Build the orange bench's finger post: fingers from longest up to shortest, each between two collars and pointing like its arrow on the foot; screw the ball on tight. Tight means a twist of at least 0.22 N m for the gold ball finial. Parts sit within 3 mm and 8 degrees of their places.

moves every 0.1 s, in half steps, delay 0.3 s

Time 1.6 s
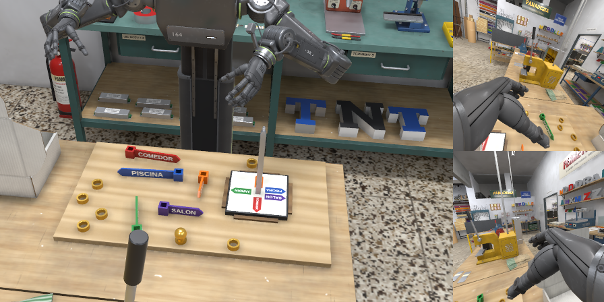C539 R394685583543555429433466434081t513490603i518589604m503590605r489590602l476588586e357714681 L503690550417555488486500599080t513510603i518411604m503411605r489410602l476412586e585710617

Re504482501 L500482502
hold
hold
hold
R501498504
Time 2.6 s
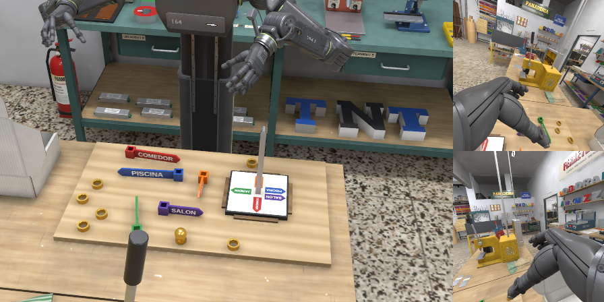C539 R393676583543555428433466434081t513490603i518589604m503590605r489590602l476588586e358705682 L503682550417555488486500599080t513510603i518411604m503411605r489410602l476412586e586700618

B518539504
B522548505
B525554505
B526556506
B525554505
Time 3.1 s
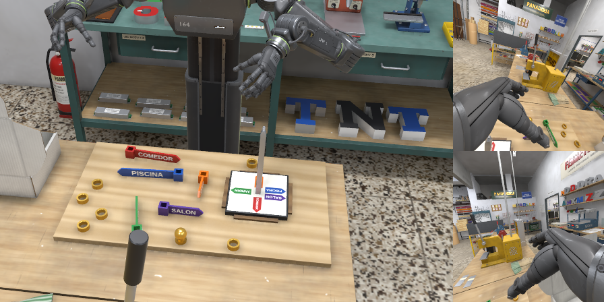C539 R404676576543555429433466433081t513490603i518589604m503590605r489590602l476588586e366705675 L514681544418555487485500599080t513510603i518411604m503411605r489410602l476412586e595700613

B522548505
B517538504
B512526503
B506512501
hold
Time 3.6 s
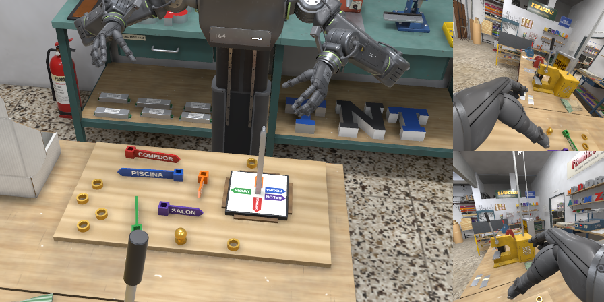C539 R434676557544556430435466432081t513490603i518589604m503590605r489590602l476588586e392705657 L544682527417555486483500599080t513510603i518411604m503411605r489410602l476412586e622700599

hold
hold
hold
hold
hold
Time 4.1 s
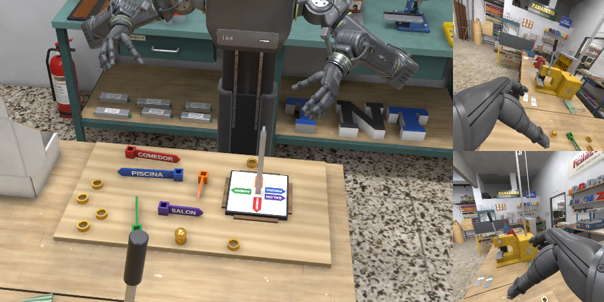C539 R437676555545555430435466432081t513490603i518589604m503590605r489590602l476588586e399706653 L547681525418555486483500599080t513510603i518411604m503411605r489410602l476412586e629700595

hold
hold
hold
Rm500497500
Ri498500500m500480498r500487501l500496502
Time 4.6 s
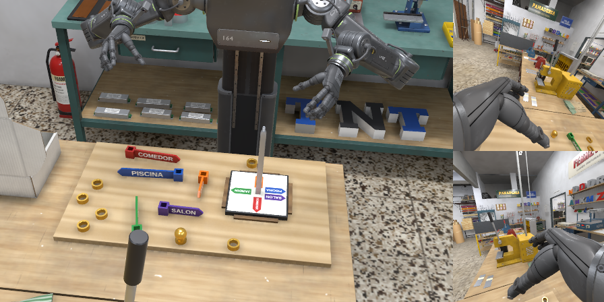C539 R438676554545556430435466432081t513490603i518589604m503590605r489590602l476588586e399705652 L548682525418555486483500598080t513510603i518411604m503411605r489410602l476412586e629700595

Ri496500500m501457483r500463494l502476506
Ri496500500m502453463r502447471l505451493
Ri497500500m501470463r502459456l506450469
Rm501489477r502483463l504472462
Rr501497483l501494471
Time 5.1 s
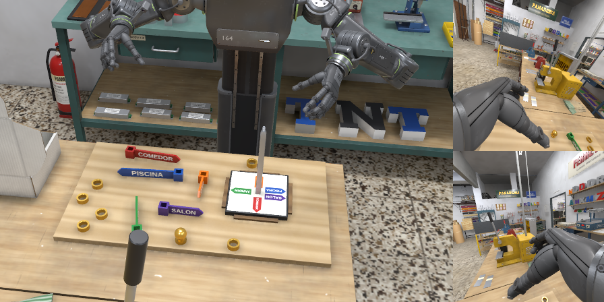C539 R438676554545555430435466432070t513490603i515589604m504556596r489563600l477573591e399705652 L548682525418555486483500598080t513510603i518411604m503411605r489410602l476412586e629700595

Rm500499495l500501489
Rt500501500i500499500r500500496l500500496
R508506497502500500500t500507501i500494501l500500498 L510494501
R515518490t500512501i500488501 L520488500
R530538477506498497500t500512501i500489501 L542474498
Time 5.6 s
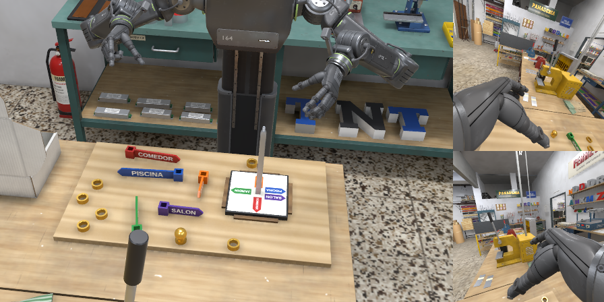C539 R438676555545555430435466432060t513489603i513589604m505536564r492533559l482533552e399705652 L548682525418555486483500598080t513510603i518411604m503411605r489410602l476412586e629700595

R544558461510498495500t500514501i500486501m500500499r500500499l500500499 L564462496
R559576448513498493500t500502500i500497500m500500501r500499500l501500500 L584452494
R570590439515498492500t500504500i500496500m500500501 L594448493
R578598432517496492500t500500499i500501500 L598444492
R583600429517496492500 L600442492
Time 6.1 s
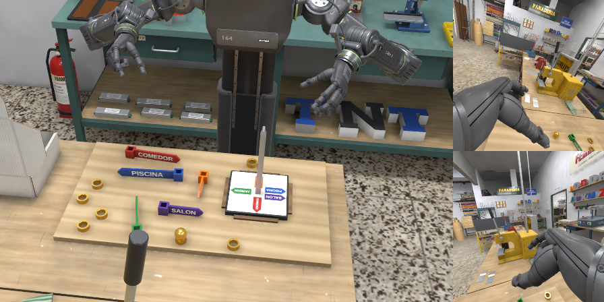C539 R442683550546557432435470430036t513506605i513572606m505536562r492534555l482533550e399705650 L554678524418555486483500598080t513510603i518411604m503411605r489410602l476412586e631698597

R585602429520494494500 L598442492
R585602429520494494500t500499500r500501500 L594444493
R583602429520496494500 L578452494
R583602427519496492500 L560462496
R581604428517496492500 L536476498
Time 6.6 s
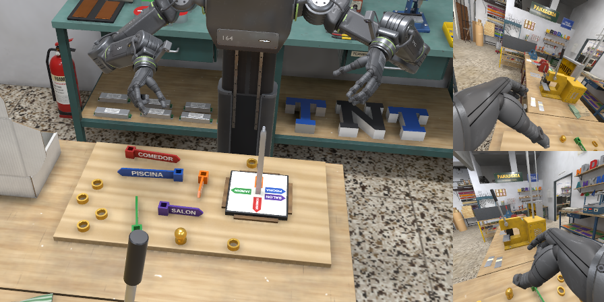C539 R457702537551562440435481426036t513506604i513573606m505536563r492533556l483533550e408716634 L573667522418555486483500598080t513510603i518411604m503411605r489410602l476412586e637691602

R581604428517496492500
R579606430516496494500e579532446 L506494503
R580608432514496495500e579526450
R578608432510498497500
R576610434506498497500
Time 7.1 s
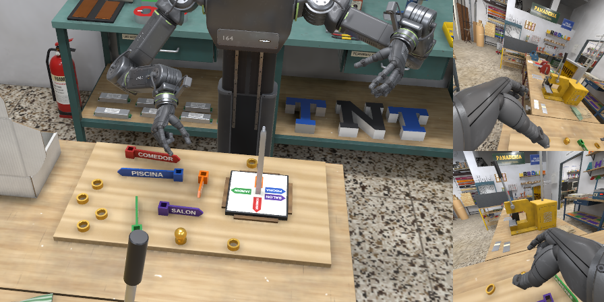C539 R473722523555566450437494423037t513505604i513573606m505536563r492534556l483533550e423726621 L583662521418555486483500599080t513510603i518411604m503411605r489410602l476412586e638688603

R574610434
R574614436
R572616439
R570618441e596502458
R565614443
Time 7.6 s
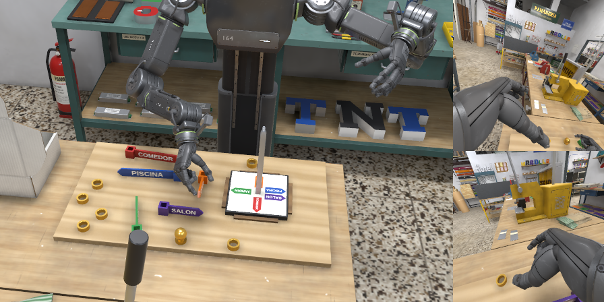C539 R489743509558568455438500421036t513505604i513573606m505536563r492534556l483533550e439731613 L583662521418555486483500598080t513510603i518411604m503411605r489410602l476412586e638688603

R557606450
R544588461
R534566475
R519542486
hold
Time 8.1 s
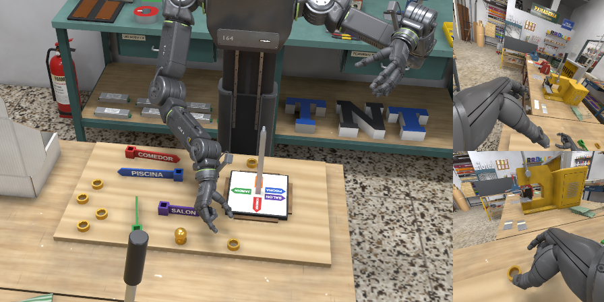C539 R502765497558568455439499421036t513505604i513573606m505536563r492534556l483533550e457732605 L583662521418555486483500598080t513510603i518411604m503411605r489410602l476412586e638688603

hold
hold
hold
hold
hold
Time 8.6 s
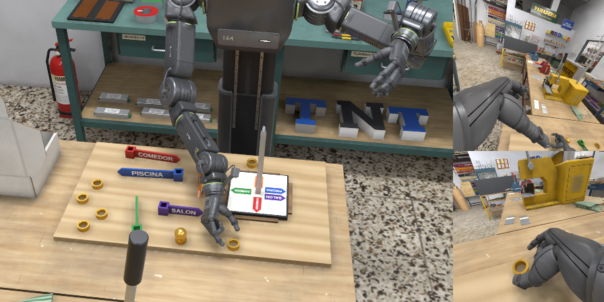C539 R506772494558568455438500421036t513505604i513573606m505536563r492534556l483533550e466730602 L583662521418555486483500598080t513510603i518411604m503411605r489410602l476412586e638688603

hold
R496498504 L496498504
L495496507
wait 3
R500504502t500502500
R504512502t500506500i500497499
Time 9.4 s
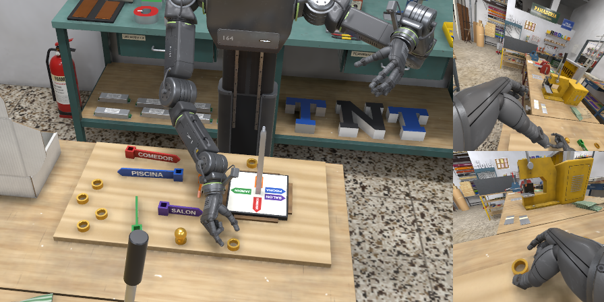C539 R505772494558568454438500421036t513505604i513573606m505536563r492534556l483533550e466730602 L583661521418555486483500598080t513510603i518411604m503411605r489410602l476412586e638688603

R508522499
R512530499t500505500i500496500
R510528499t500504500i500494500
R508522501t500504500e517486484
Rt500504500i500495500e505488485
R500504502t500504500i500495500
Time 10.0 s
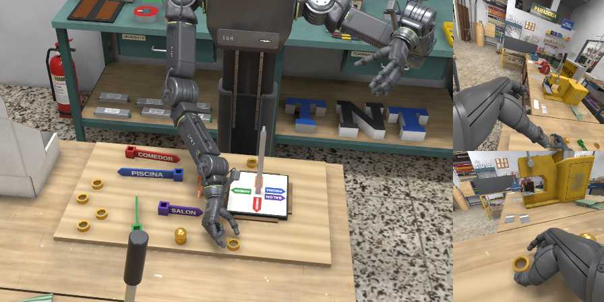C539 R506775494558568455438500421029t513511604i513570605m505536563r492534556l483533550e468730601 L583661521418555486483500598080t513510603i518411604m503411605r489410602l476412586e638688603

Rt500504500
Rt500504500i500496500
Rt499504500i499496500
R498496502t500499500i499500500
R498486504500498500500t500506499i500494499m500500499r500500499
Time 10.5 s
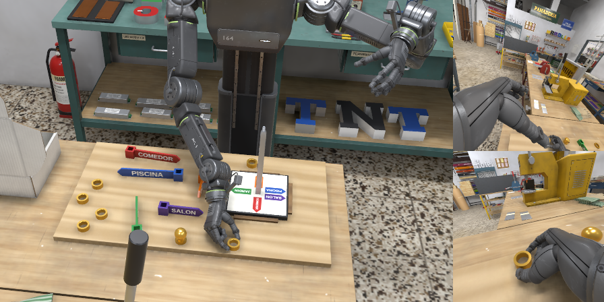C539 R508778494557568454438500421020t513516604i513562605m505536563r492534556l483533550e470728599 L583661521418555486483500598080t513510603i518411604m503411605r489410602l476412586e638688603

R499474506500496500500t501513497i502487497m500500497r500500497l500500498
R499450510500488500500t501518495i502483495
R502426516500478500500m500500497l500500498
R506402523500466500500t502517496i502483495m500500497r500500498l500500498
R509388531500456500500r500500498
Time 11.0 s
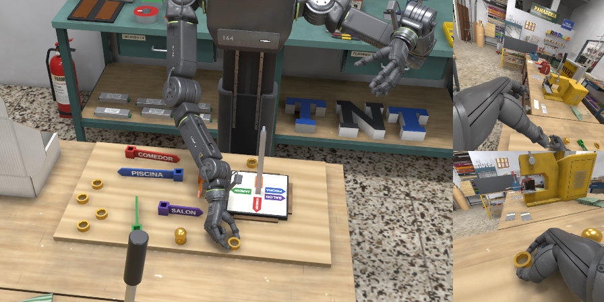C539 R508777494558568455439500421016t513519604i513559605m505536561r492534555l482533550e469728599 L583661521418555486483500598080t513510603i518411604m503411605r489410602l476412586e638688603

R512380539500450500500m500500497r500500498l501500498
R515378547502446500500r500500498
R517376551502446498500m500500497r500500498l500501498
R519378552500444498500
R522380556500444498500m500501498r500501498l500500498
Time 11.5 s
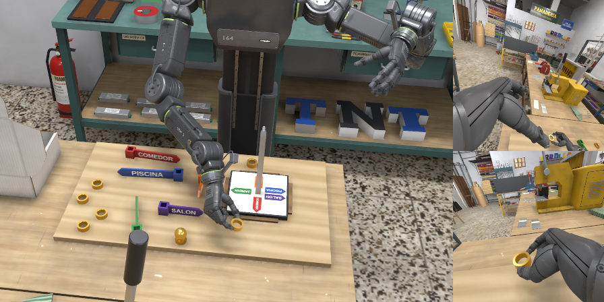C539 R509760498565568467456499410015t513520604i512558605m505536557r492534551l482533546e454726599 L583661521418555486483500599080t513510603i518411604m503411605r489410602l476412586e638688603

R524380560500444500500
R524384564500444500500m500501499l500501499
R527386570500444500500
R527392574500444498500t501517495r499501499
R530398579500444498500e482454484
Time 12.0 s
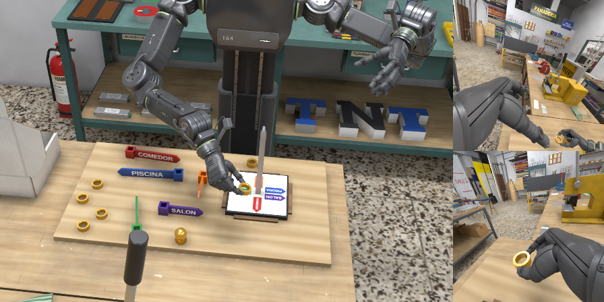C539 R513737508573568492490500401015t513520604i512558605m505537554r492534548l482534544e439715596 L583661521418555486483500599080t513510603i518411604m503411605r489410602l476412586e638688603

R535408587500444498500
R538422595500446500500
R538442595500448500500
R535460591502454500500
R530478575502462498500
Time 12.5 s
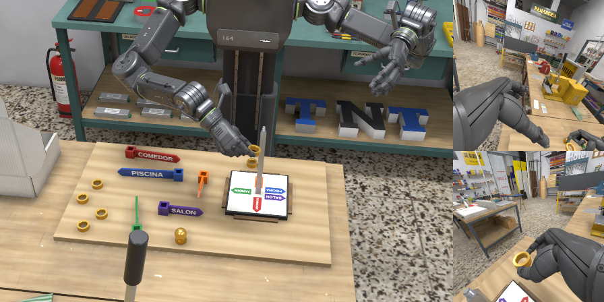C539 R519717522571568519526500403015t512520604i512558605m505538553r491535547l482535543e434705593 L583661521418555486483500598080t513510603i518411604m503411605r489410602l476412586e638688603

R522490558500472498500
R514496537500482498500
hold
hold
hold
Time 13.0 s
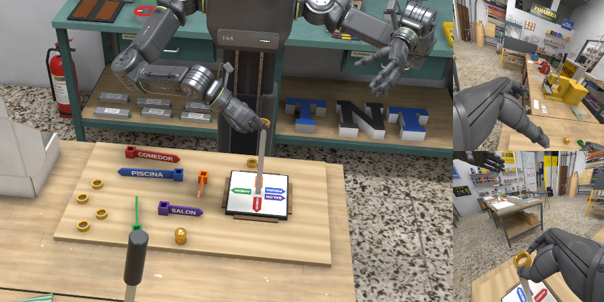C539 R526710539562568538552500415015t512520604i512558605m505538553r491535547l482535543e434704592 L583661521418555486483500598080t513510603i518411604m503411605r489410602l476412586e638688603

hold
R496500502502500496500
R496500500505500491500
R494502499511500485500
R492502497514500479500
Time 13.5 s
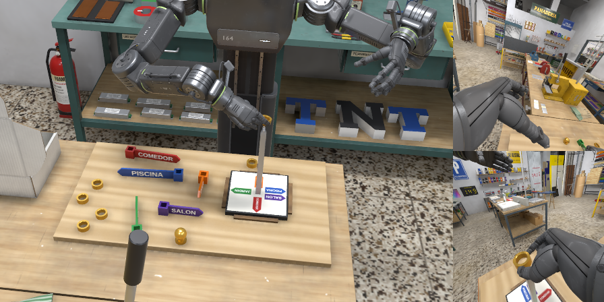C539 R527710541561568541555500417015t512520604i512558605m505538553r491535547l482535543e434704592 L583661521418555486483500598080t513510603i518411604m503411605r489410602l476412586e638688603

R492504497514500477500
R494502497510500481500
R496502498507500487500
hold
hold
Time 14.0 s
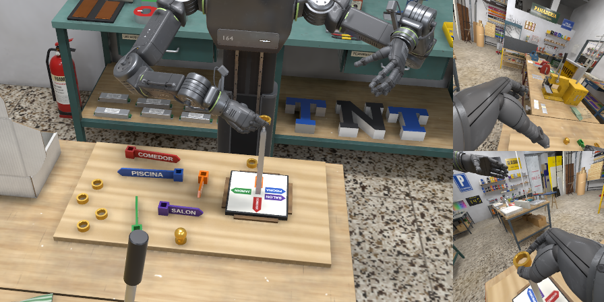C539 R526710540568558545556500417015t512520604i512558605m505538553r491535547l482535543e435708593 L583661521418555486483500598080t513510603i518411604m503411605r489410602l476412586e638688603

hold
hold
R496504504
R496512504498500500500
R496524504
R496538504
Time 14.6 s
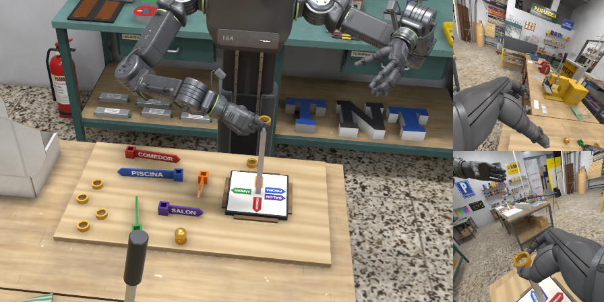C539 R526710540570554546556499417015t512520604i512558605m505538553r491535547l482535543e436709594 L583661521418555486483500598080t513510603i518411604m503411605r489410602l476412586e638688603

R498552504498500500500
R498566502
R498586502
R498606502e514540521
R496626504e518546524
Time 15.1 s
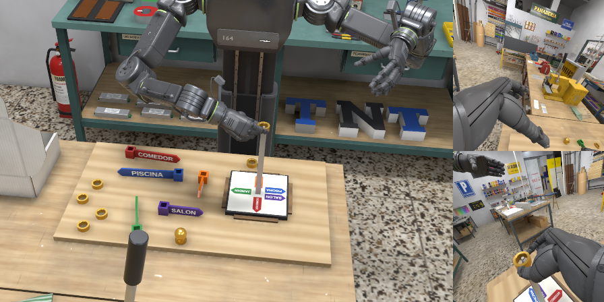C539 R526717540570554546556499417015t512520604i512558605m505538553r491535547l482535543e436712596 L583661521418555486483500598080t513510603i518411604m503411605r489410602l476412586e638688603

R496638504e527548525
R496646504
R498650504
R498648504
R499642506
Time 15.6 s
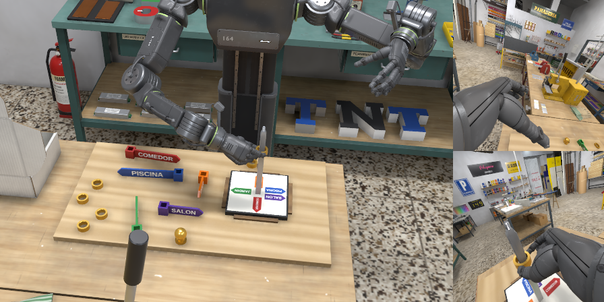C539 R526739540570554546556498417015t512521604i512559605m505538553r491535547l482535543e439720600 L583661521418555486483500598080t513510603i518411604m503411605r489410602l476412586e638688603

R499626506
R498604504
R498574504
R498546504
R496522504
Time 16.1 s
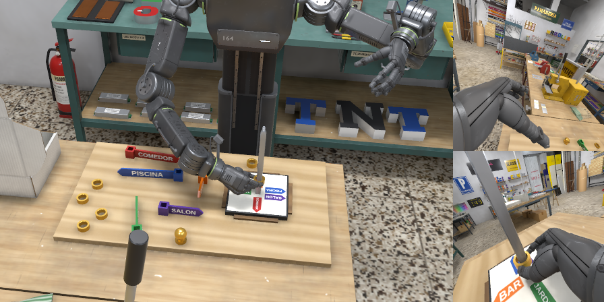C539 R526766540570554546556498417015t512521604i512559605m505538553r491535547l482535543e448729604 L583661521418555486483500598080t513510603i518411604m503411605r489410602l476412586e638688603

hold
R496506504
hold
hold
hold
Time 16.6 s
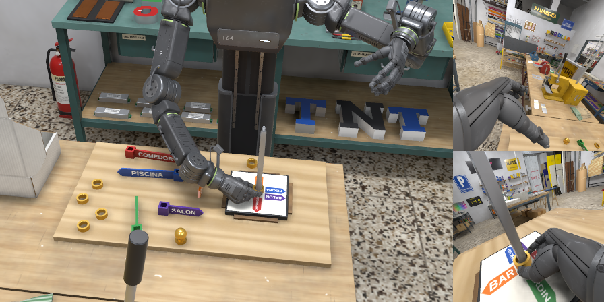C539 R526773540570555545556498417014t512521604i512559605m505538553r491535547l482535543e453731605 L583661522418555486483500598080t513510603i518411604m503411605r489410602l476412586e638688603

R498504504t501512497i502486497
R498506504t500504499i501495499
Rt500499500i500501500
R496504502t500499500i500501500
R490500499t500498500i500501500
R481496494t500498500i500502500
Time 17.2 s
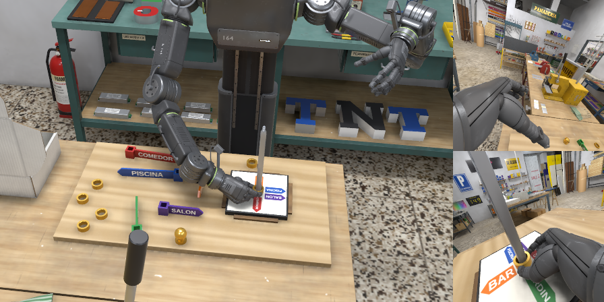C539 R526773540570556545556497417015t512521604i512560605m505538553r491535547l482535543e453731605 L583661521418555486483500598080t513510603i518411604m503411605r489410602l476412586e638688603

R463488488502496500500t500494500i500505500m500500501r500500501
R448478485498490504500t500491500i500508500m500499505r500499504l500498503
R435470490493482509500m500499506r500499503l500498506
R428464499489474515500t501495500m500499506r500499506l500499503e461462476
R423464510484468520500m500500504l500500502e454460478
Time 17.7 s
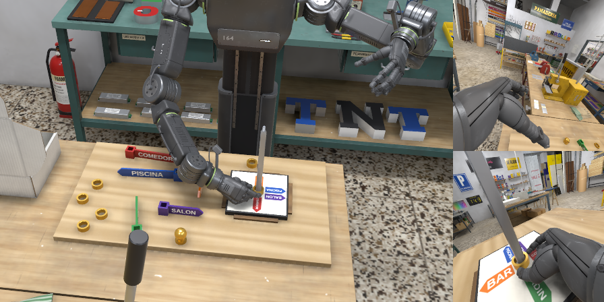C539 R524773539569556545556498417021t512517604i512563605m505538553r491535548l482535543e453730604 L583661521418555486483500598080t513510603i518411604m503411605r489410602l476412586e638688603

R419466518482464522500m500500503l500500502
R418470524478460522500r500500502
R416474528478460520500 L498500502
R419476530476458520500l500500501e445460495
R419480534476458518500e439452496
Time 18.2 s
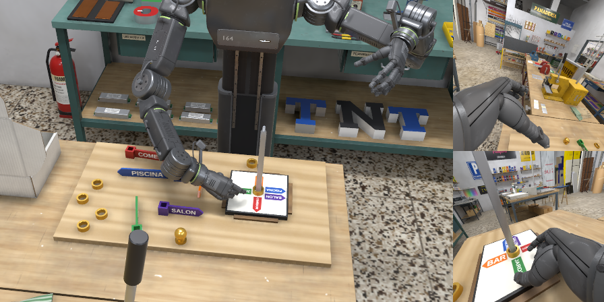C539 R510768539556566551569498428031t513509604i512570605m505536561r492534554l482533548e445724601 L583661521418555486483500598080t513510603i518411604m503411605r489410602l476412586e638688603

R419484536474458519500e435446496
R417488538474458517500e436446502
R418494540473458515500e440450508
R418498542473458513500e443454514
R418506542471460511500e448464519
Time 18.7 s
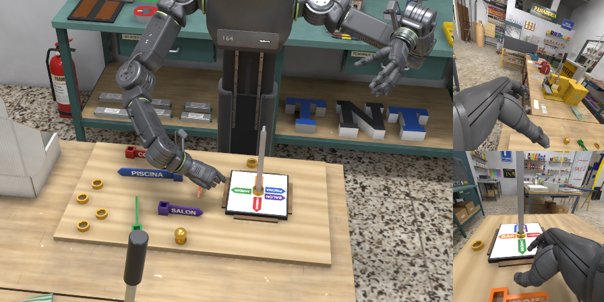C539 R494764544531580551586499449031t513509604i512570605m505536562r492534555l482533550e433716600 L583661521418555486483500598080t513510603i518411604m503411605r489410602l476412586e638688603

R420512542471460509500e450468523
R426518540473462507500e456472522
R433520535475464507500e464478522
R448518527480472504500
R462514520484478504500
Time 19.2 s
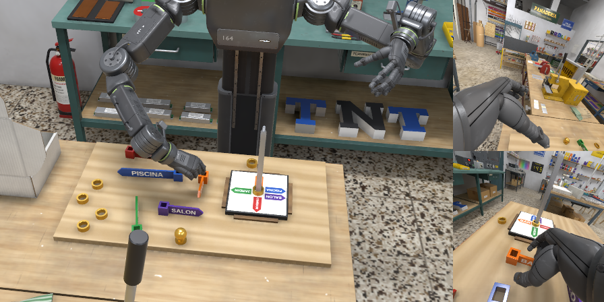C539 R478765552511591540597499474031t513509604i512570605m505536562r492534555l482533550e421708604 L583661521418555486483500599080t513510603i518411604m503411605r489410602l476412586e638688603

R477510512
hold
hold
hold
hold
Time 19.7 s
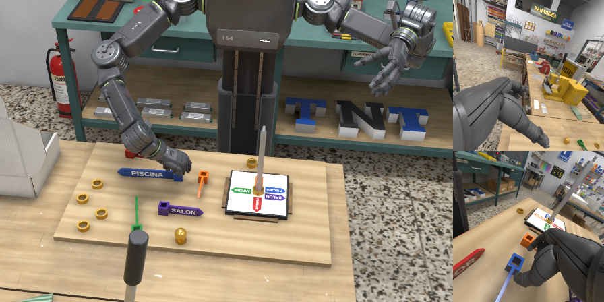C539 R467768556502596528600500493031t513509604i512570605m505536562r492534555l482533550e416705608 L583661521418555486483500598080t513510603i518411604m503411605r489410602l476412586e638688603

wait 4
R502508502t500506500i501495500
R502516504
R502530504i501495500
R502536504t500504500i500495500
R502534504t500504500i500496500
R502526502i500495500
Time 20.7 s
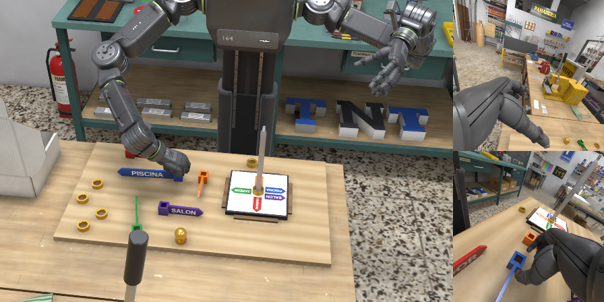C539 R467770556502596528600500494024t513514604i513565605m505536562r492534555l482533550e416706608 L583661521418555486483500598080t513510603i518411604m503411605r489410602l476412586e638688603

R500516502498500500500t500503500i500496500
Rt500503500i500496500
Rt500503500i500496500
Rt500503500i500496500
Rt500504499i500496499l501500500
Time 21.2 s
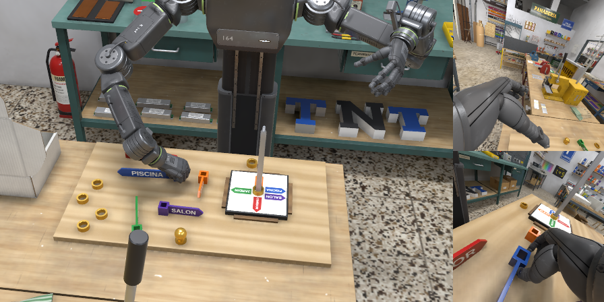C539 R468776556502596528600500494017t513518604i513559605m505536562r492534555l482533550e418709607 L583661521418555486483500598080t513510603i518411604m503411605r489410602l476412586e638688603

R498496502t501515496i502485495m500500498r500500498l501500499
R498488502t502525492i504475490m500500497l501500498
R498476504500502498500t502527490i504473489r500500497
R498462504500508498500t502528490m500500497l501500498
R499450506500514500500t505527490i500474488r500500498l500500498
R497448506500526500500m500500497r500500498
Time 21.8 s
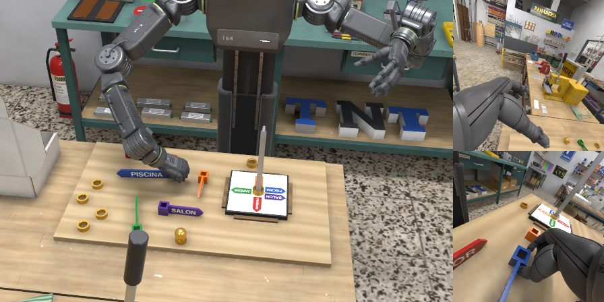C539 R468775556501596527600500494012t513521604i517556605m505536560r492534554l482533548e418709608 L583661521418555486483500598080t513510603i518411604m503411605r489410602l476412586e638688603

R497452506500534500500t507528489r500500498l500500498
R494464505500544500500e463476534
R494474505500550500500i505475490m500500498r500500498l500501498e463478536
R496482504500554500500e466480538
R497484506500554498500e468482539
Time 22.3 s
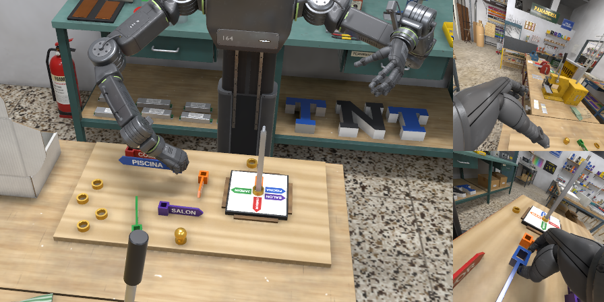C539 R467767557505596527598500480012t513521604i513555605m505536556r492534551l482533546e413705611 L583661521418555486483500599080t513510603i518411604m503411605r489410602l476412586e638688603

R497486506500554498500i505474489m500501498r500501498l500501499
R497486506500554498500
R497488506500554500500
R497488506500554500500
R495490509500554500500t502527489r500501499
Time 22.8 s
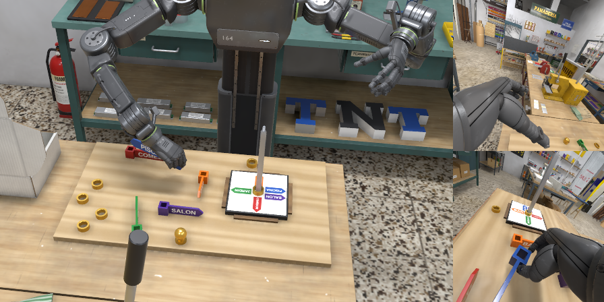C539 R467763557514596523585500447012t514522604i512556605m505537553r492534548l482534544e406701619 L582661521418555486483500599080t513510603i518411604m503411605r489410602l476412586e638688603

R495492509500554498500
R495496511500554498500
R495498511500554498500
R497502508500554500500
R497506508500554500500
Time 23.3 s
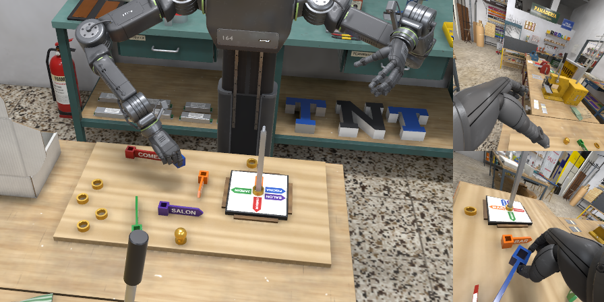C539 R466762558521596517561500420012t514522604i512556605m505537553r492535547l482535543e401698626 L582661521418555486483500598080t513510603i518411604m503411605r489410602l476412586e638688603

R497508506500554500500
R497508506500556500500
R496508504500556500500
R499508506500556498500
R499508506500556498500t501527489i505473488r499501500
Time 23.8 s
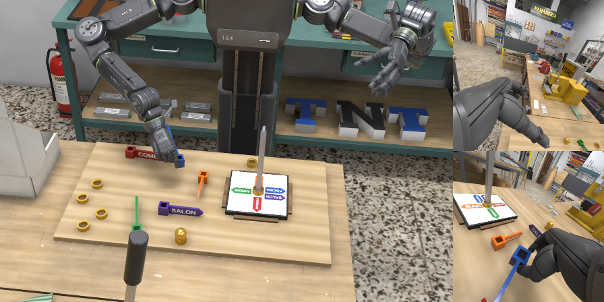C539 R466763559526596508529501404012t514522604i512556605m505537553r492535547l482535543e399698631 L582661521418555486483500598080t513510603i518411604m503411605r489410602l476412586e638688603

R499510506500556500500
R498510504500554500500e516534498
R498510504500554500500e520536494
R498512504500554500500e521538492
R499514506500554500500e525542491
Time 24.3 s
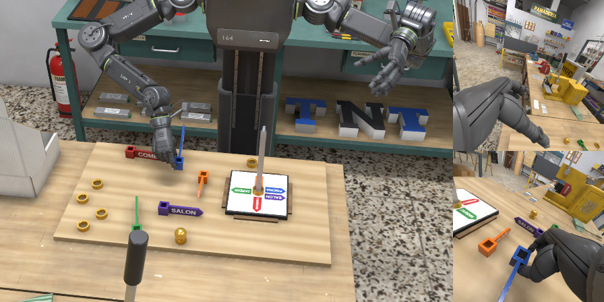C539 R465765560527596499492501400012t512522604i513556605m505537553r491536547l482535543e401704634 L582661521418555486483500598080t513510603i518411604m503411605r489410602l476412586e638688603

R499522506500552500500e529544493
R499530508500546500500e529544493
R499538506500536500500
R499540506500524500500
R500534504500514500500t505527489
